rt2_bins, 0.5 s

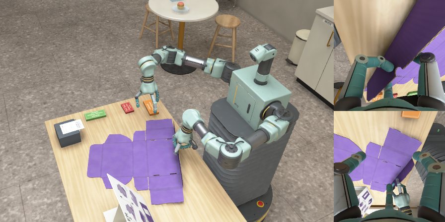R 525 -251 971, 0 17 -98, -87 49 9, 115, tips 0 -65 147, 57 33 147, -57 33 146. L 474 2 847, 19 -8 -98, 78 62 10, 20, tips 0 24 136, -1 0 115, -23 -19 144. Base. Camera 1067 969 2127, -35 -66 -67, -90 44 4

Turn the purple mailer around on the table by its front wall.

0 128 128 128 128 128 128 48 128 128 128 128 128 128 128 128 128 100 160 128 128 128 102 217 128 128 128 128 128 128 128 128 128 128 128 128
